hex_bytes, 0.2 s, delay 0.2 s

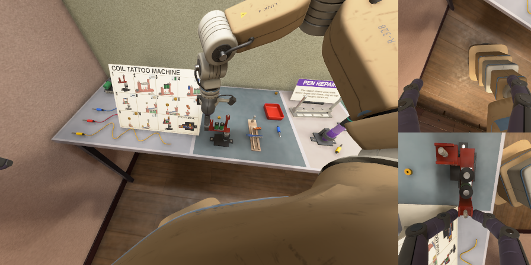R 34 412 347, 0 100 1, -13 1 -99, 19, tips 0 -18 145, 0 17 146. L -376 190 53, 0 100 0, 92 0 38, 126, tips 0 75 146, 0 -74 147. Base. Camera 1356, 0 81 59, 100 0 0

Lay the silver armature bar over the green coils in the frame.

8007FD78E800800800D4E800800800800800800800800800800800800000800800800800800800800800800
